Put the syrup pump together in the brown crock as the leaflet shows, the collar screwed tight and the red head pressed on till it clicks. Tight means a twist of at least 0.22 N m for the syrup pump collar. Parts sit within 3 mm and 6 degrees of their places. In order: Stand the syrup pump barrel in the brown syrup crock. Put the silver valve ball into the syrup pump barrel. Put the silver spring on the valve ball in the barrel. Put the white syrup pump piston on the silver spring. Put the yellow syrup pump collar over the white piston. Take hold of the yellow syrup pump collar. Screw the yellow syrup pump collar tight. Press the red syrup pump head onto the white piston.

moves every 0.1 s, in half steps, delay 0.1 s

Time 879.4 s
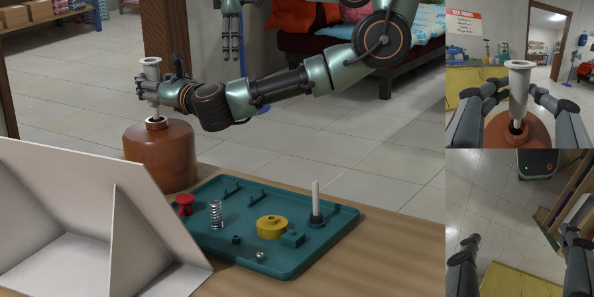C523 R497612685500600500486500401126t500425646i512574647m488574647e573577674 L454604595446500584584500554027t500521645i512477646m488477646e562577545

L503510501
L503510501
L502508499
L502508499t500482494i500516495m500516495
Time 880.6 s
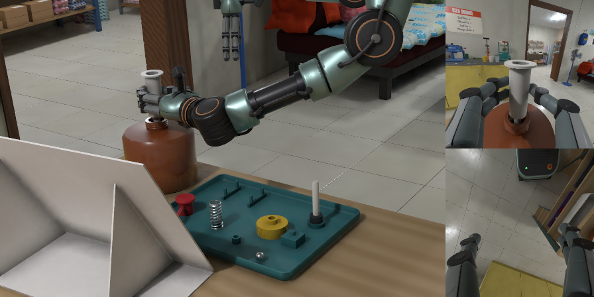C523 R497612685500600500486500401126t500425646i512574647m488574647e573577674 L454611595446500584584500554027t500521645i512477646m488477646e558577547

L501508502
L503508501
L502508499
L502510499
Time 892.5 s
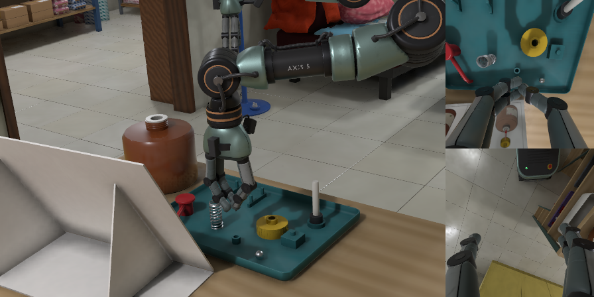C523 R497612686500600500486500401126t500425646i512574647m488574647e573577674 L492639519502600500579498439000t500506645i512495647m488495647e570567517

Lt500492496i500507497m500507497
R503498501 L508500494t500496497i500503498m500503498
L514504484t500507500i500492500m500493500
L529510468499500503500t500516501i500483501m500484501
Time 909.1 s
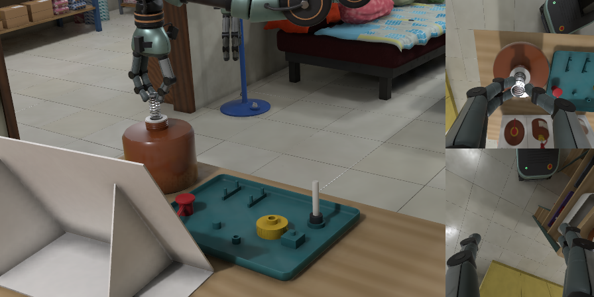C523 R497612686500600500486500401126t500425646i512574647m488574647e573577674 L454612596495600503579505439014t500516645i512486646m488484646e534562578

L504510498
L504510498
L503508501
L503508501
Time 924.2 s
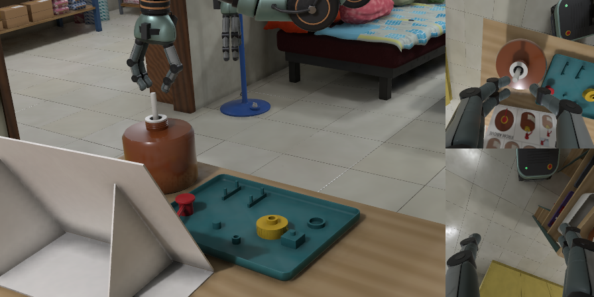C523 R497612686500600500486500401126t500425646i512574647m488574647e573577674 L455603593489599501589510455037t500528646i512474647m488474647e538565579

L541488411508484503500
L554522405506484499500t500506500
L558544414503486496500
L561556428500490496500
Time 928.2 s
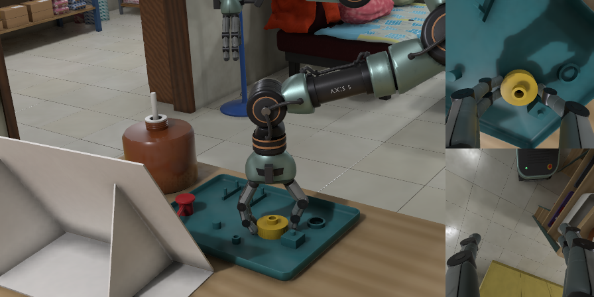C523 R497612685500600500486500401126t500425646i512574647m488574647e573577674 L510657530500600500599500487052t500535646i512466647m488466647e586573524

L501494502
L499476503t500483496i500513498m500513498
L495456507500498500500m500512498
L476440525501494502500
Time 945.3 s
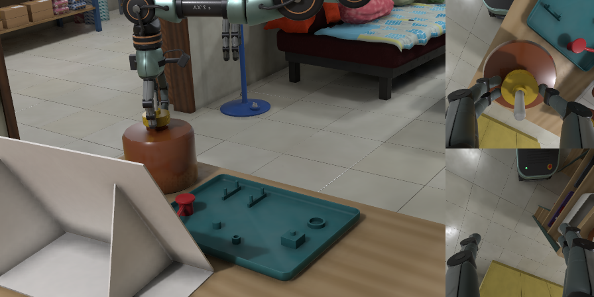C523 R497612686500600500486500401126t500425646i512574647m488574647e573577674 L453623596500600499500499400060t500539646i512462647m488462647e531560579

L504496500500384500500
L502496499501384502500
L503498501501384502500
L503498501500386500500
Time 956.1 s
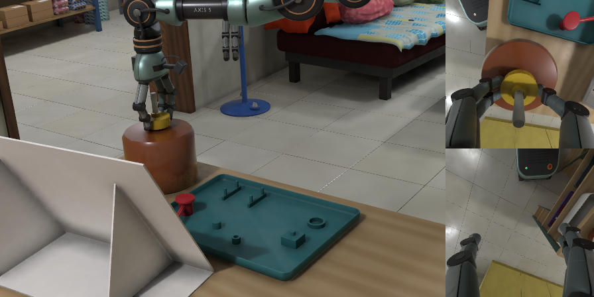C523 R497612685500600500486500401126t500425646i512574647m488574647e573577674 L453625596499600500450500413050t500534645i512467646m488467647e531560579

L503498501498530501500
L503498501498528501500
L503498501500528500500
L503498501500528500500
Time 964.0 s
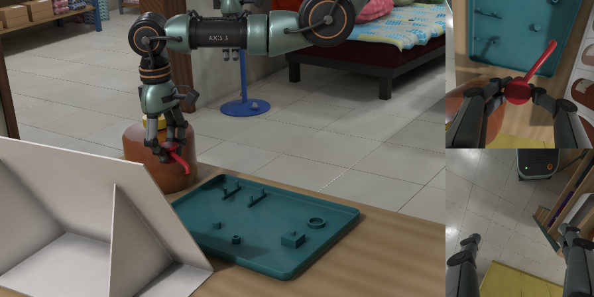C523 R497612685500600500486500401126t500425646i512574647m488574647e573577674 L461628560504600502459503409018t500518645i512482646m488483646e539568553

L486436540496424502500
L486432545497424504500
L485426547497422504500
L487426546499424503500
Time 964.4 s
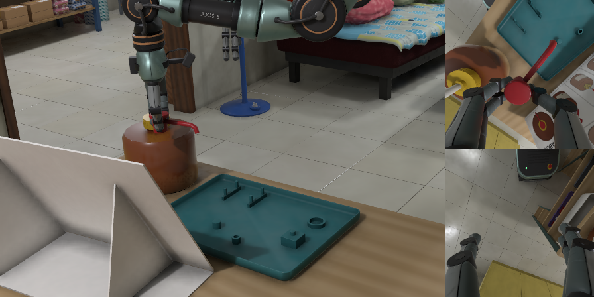C523 R497612685500600500486500401126t500425646i512574647m488574647e573577674 L458614568501600501513501401018t500518645i512482646m488483646e536566559

L486426549499424503500
L489434550499424503500
L493448550501428502500
L497464548502430504500
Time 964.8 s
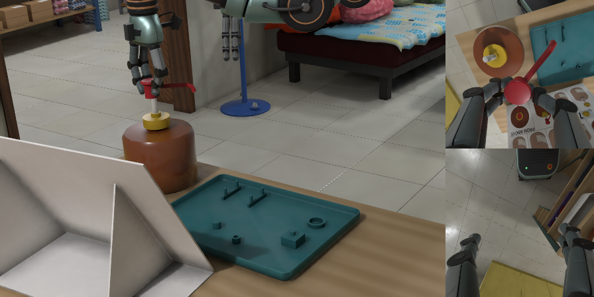C523 R497612685500600500486500401126t500425646i512574647m488574647e573577674 L454601578499600500563501422018t500518645i512482646m488483646e532563567

L499476547502432504500
L501488548502434504500
L503498547504436503500
L505510547504440503500
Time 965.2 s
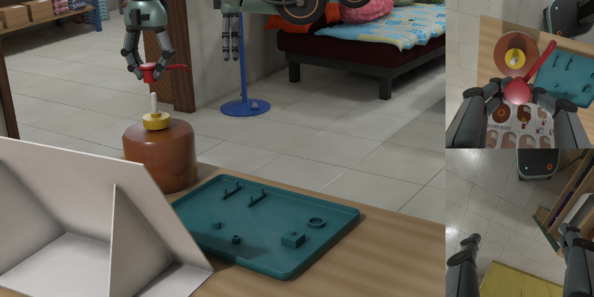C523 R497612685500600500486500401126t500425646i512574647m488574647e573577674 L454597588496600500591503460018t500518645i512482646m488483646e531561574

L504518540501446502500
L505522529501462502500
L503522516501480502500
L505516506501490502500
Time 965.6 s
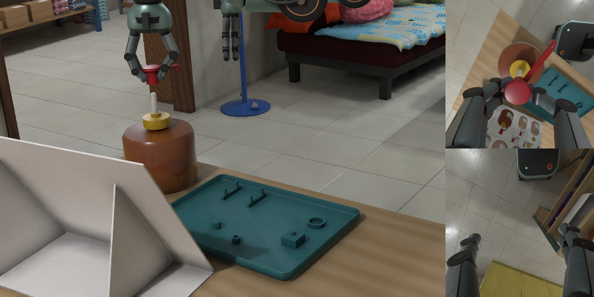C523 R497612686500600500486500401126t500425646i512574647m488574647e573577674 L454601596495600500600505492018t500518645i512482646m488483646e533561580

L503506501
hold
hold
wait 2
L502500499500502500500
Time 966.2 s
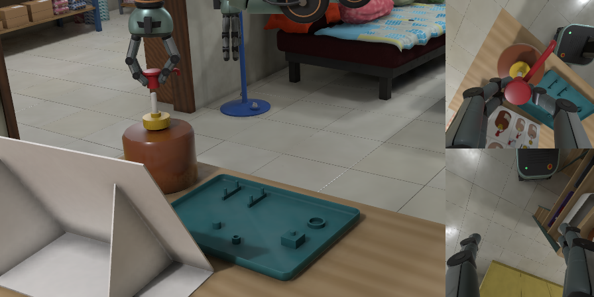C523 R497612685500600500486500401126t500425646i512574647m488574647e573577674 L454602596494600500600506495018t500518645i512482646m488483646e534561581

L502502499500504500500
L502502499500504500500
L502500499500504500500
L502500499500504500500
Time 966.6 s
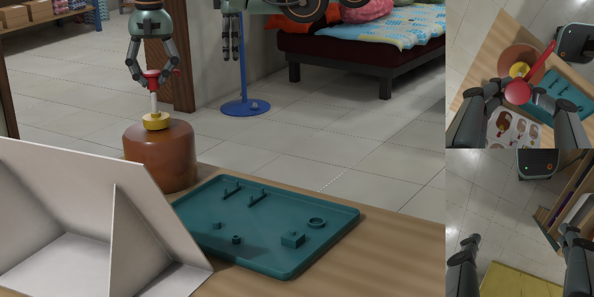C523 R497612685500600500486500401126t500425646i512574647m488574647e573577674 L454603596495600500600505492018t500518645i512482646m488483646e534561581

L502500499500504500500
L502502499500504500500
L502506499
L502508499
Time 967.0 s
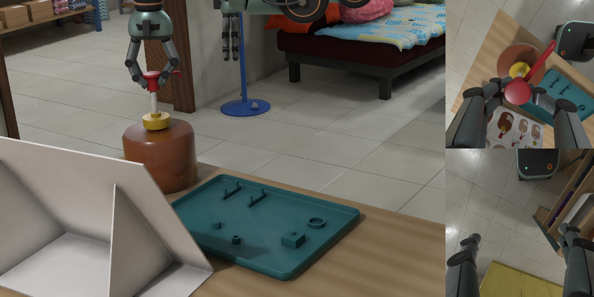C523 R497612686500600500486500401126t500425646i512574647m488574647e573577674 L454604596495600500599505489018t500518645i512482646m488483646e534561580

L504510498
L504510498
L504510498
L502510499
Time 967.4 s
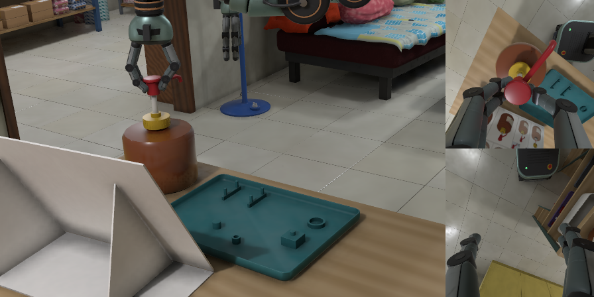C523 R497612685500600500486500401126t500425646i512574647m488574647e573577674 L454606596495600500599505489018t500518645i512482646m488483646e534562580

L502510499
L503512501
L504516500
L504518498502502499500
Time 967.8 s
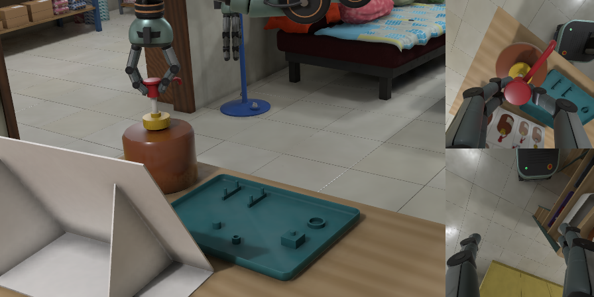C523 R498612685500600500486500401126t500425646i512574647m488574647e573577674 L454608596494600500599506490018t500517645i512482646m488483646e534562580

L504522498
L504524500
L504528500499500498500
L503524501
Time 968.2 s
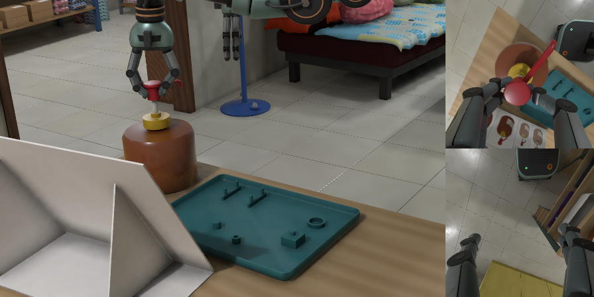C523 R498612685500600500486500401126t500425646i512574647m488574647e573577674 L454609596494600501599506489018t500517644i512482646m488483646e534562580

L500500500500500500500
L502498499
hold
hold
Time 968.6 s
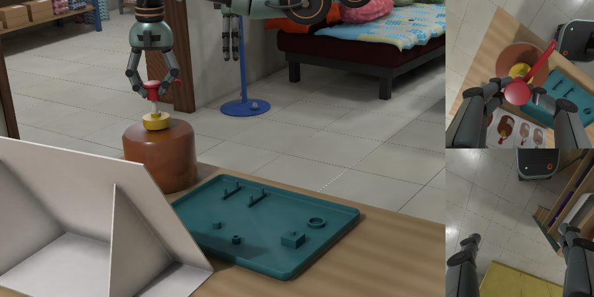C523 R497612686500600500486500401126t500425646i512574647m488574647e573577674 L453609596494600500599506489018t500518644i512482646m488483646e534562580

hold
L503502501
L503502501499500498500t500483493i500514495m500514495
Lt500493497i500506498m500506498
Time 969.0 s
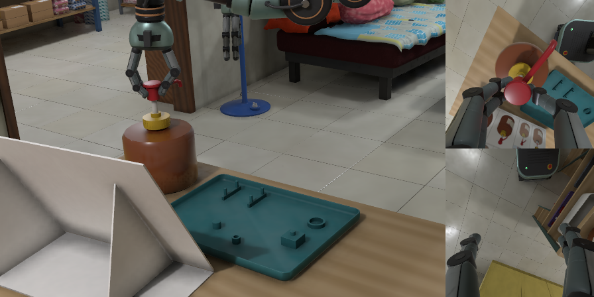C523 R498612686500600500486500401126t500425646i512574647m488574647e573577674 L454609596494600500599506489018t500518644i512482646m488483646e534562580

L504502500t500501500i500499500m500499500
L504502500t500502500i500498500m500498500
Lt500502500i500497500m500497500
Lt500503500i500496500m500496500
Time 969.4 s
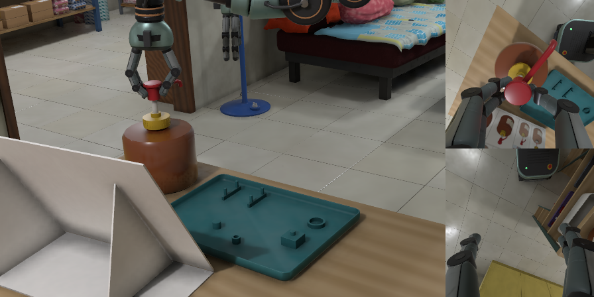C523 R497612686500600500486500401126t500425646i512574647m488574647e573577674 L454609596495600500599505489023t500520645i512479646m488481646e534562580

Lt500511500i500489500m500488500
Lt500512500m500488500
hold
Lt500504500
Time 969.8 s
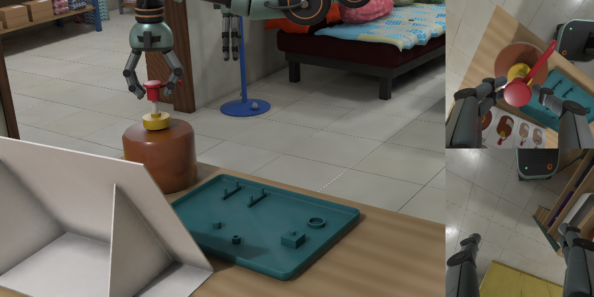C523 R497612685500600500486500401126t500425646i512574647m488574647e573577674 L454610596495600500599505489043t500530645i512470646m488471646e534562580

L503496501t500503500i500497500m500497500
L502482499
L502464499m500498500
L504448494
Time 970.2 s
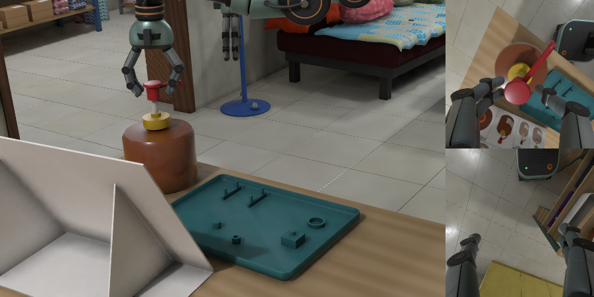C523 R497612685500600500486500401126t500425646i512574647m488574647e573577674 L454607596495600500599505489050t500534645i512467646m488467646e534562580

L507440488t500501501
L514452460
L520476432
L526496412
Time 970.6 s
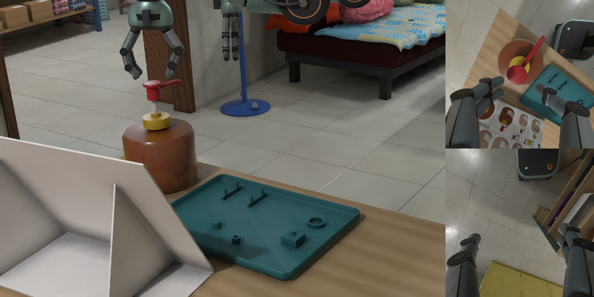C523 R497612686500600500486500401126t500425646i512574647m488574647e573577674 L455598591494600500599506489052t500535646i512467646m488466646e534562579

L526500407
L527502409
L523502420
L519502439
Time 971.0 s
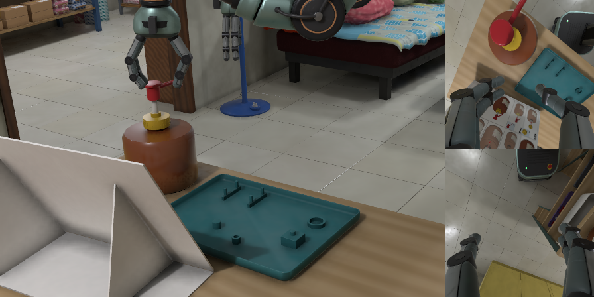C523 R497612685500600500486500401126t500425646i512574647m488574647e573577674 L461598570494600500599506489052t500535646i512467646m488466646e538568561

L513500458
L510500480
L504498494
hold
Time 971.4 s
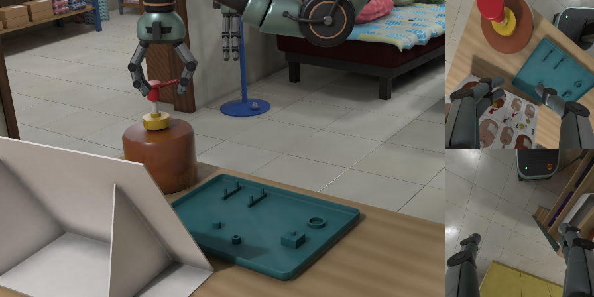C523 R497612685500600500486500401126t500425646i512574647m488574647e573577674 L462598565495600500599505489052t500535646i512467646m488466646e540568555

hold
hold
hold
hold
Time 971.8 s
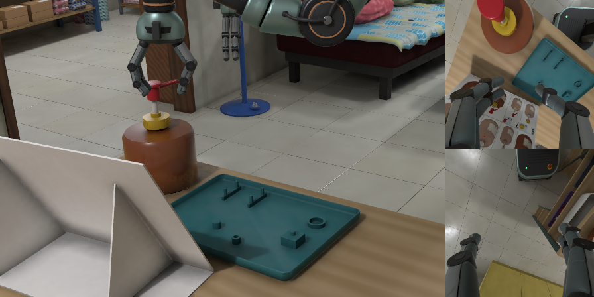C523 R497612685500600500486500401126t500425646i512574647m488574647e573577674 L462598565495600500599505489052t500535646i512467646m488466646e539568555

hold
hold
hold
hold
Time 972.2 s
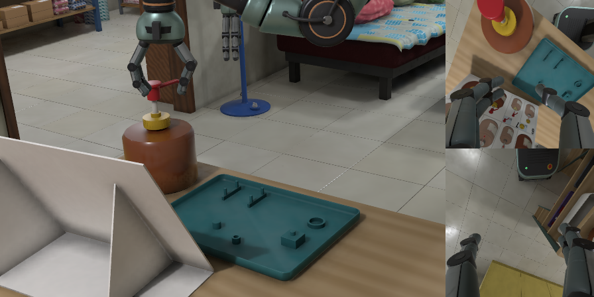C523 R497612685500600500486500401126t500425646i512574647m488574647e573577674 L462598565495600500599505489052t500535646i512467646m488466646e539568556

done
